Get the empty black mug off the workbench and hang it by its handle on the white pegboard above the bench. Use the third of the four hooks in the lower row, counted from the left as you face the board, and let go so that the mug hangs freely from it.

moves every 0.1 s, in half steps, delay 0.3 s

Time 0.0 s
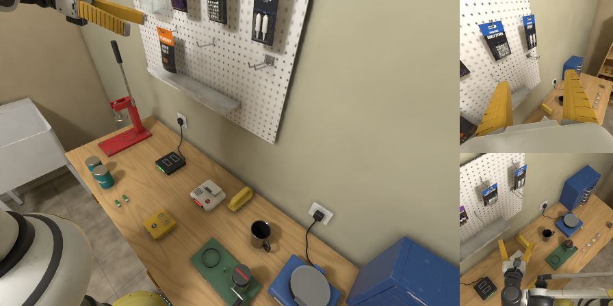C544 R440541404595531504505496400111e379479301

hold
R500504500
R500512500e500512500
R500522500e500524500
R500532500e500536500
R500542500e500540500
R500552500e500544506
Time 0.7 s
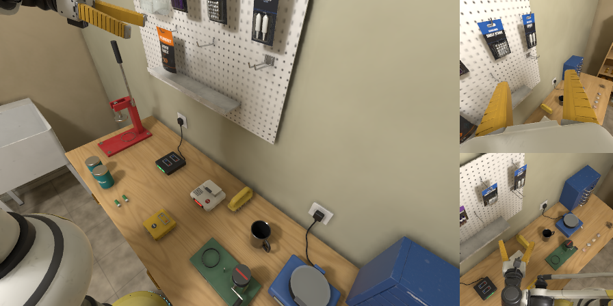C544 R440543404595531504505496400111e379480301

R499548502e499542504
R500548500e500542503
R500540500e500540500
R500540500e500540500
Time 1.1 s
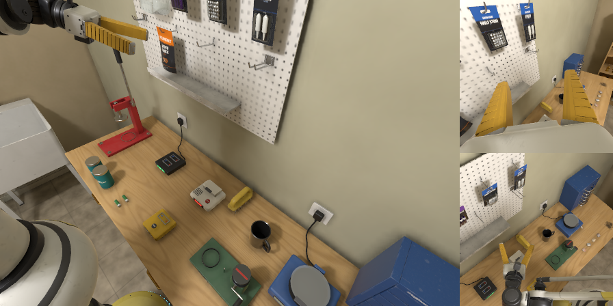C544 R440554404595531504505496400111e379490302

R500542500e500540500
R500540500e500540497
R500538500e500540497
R498540499e500540500
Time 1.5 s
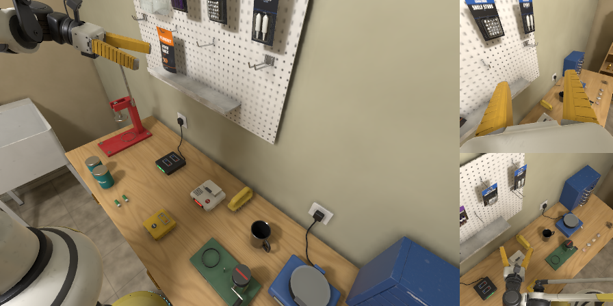C544 R440562404595531504505496400111e379497302

R500540500e500540497
R500538500e501540498
R500540500e500540500
R500540500e500540500
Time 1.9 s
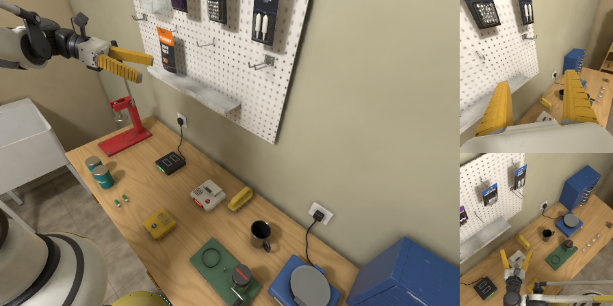C544 R440571404595531504505496400111e379506302

R500538500e500540500
R500540500e500540497
R500540500e500540500
R500534500e500540497
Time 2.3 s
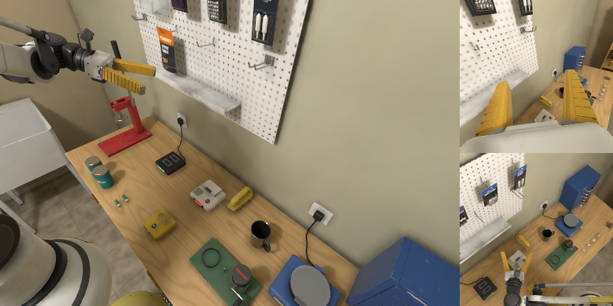C544 R440580404595531504505496400111e379515302

R500524500e499536492
R500512500e500522494
hold
hold
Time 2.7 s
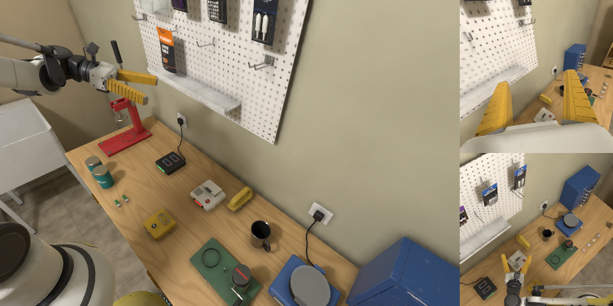C544 R440588404595531504505495400111e379525301

hold
hold
R501504498
R509512495500502503500
R519526490
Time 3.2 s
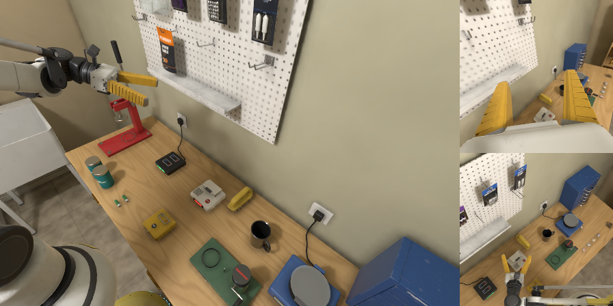C544 R440588404595531504505496400111e379526301

R535548483499506507500
R552566476499510510500
R560576472500510513500
R563582469501510514500
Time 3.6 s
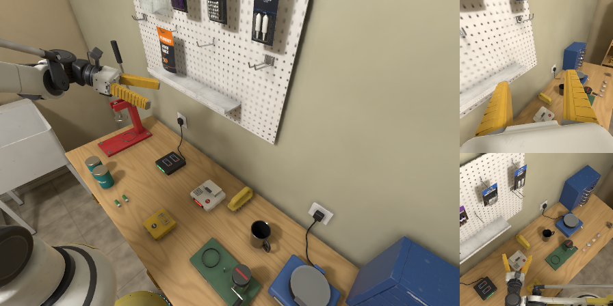C544 R442591403595532503504496400111e379526302

R562582466501510514500
R565584466500510516500
R565584466501510517500
R564582467503510515500
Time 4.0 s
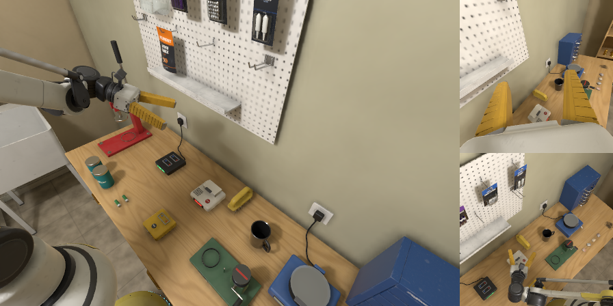C544 R455607397592539496497496400111e382528308

R564584465501510514500
R564584465501510514500
R562582466503510515500
R561582465503510515500
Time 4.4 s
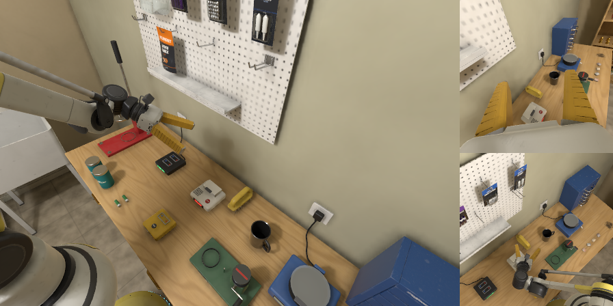C544 R469626389587549490490496401111e388530317

R561580465503508515500
R561580465503508515500
R561582465503508515500
R562582463504508514500
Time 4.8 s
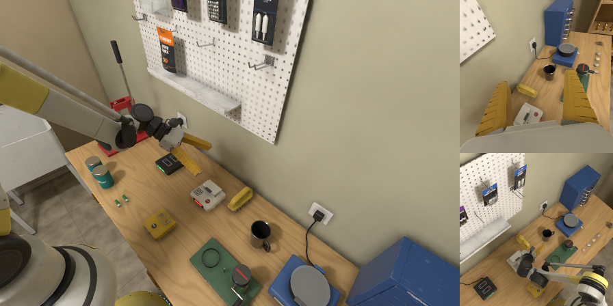C544 R484645381580557484483496402111e398536326

R562582463504508514500
R561582462504506514500
R558582462505506512500
R559584464505506512500
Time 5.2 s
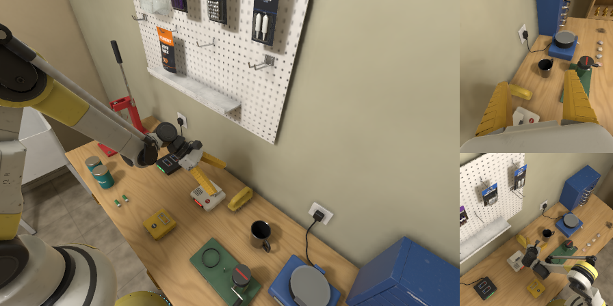C544 R497663373573566481477496403111e411544333

R558584465505506512500
R557586467505506512500
R551582470505504509500
R545576475505504509500
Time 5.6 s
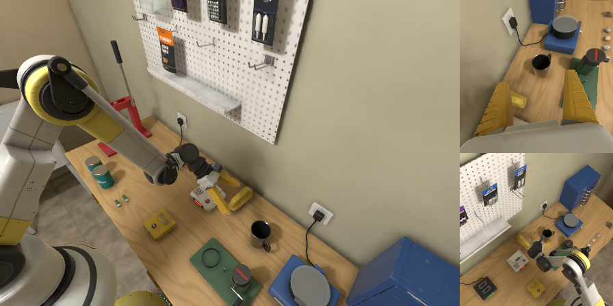C544 R511681365566573480473498404111e427554336

R531556484505502507500
R519536490503502505500
R507516495
R501504498
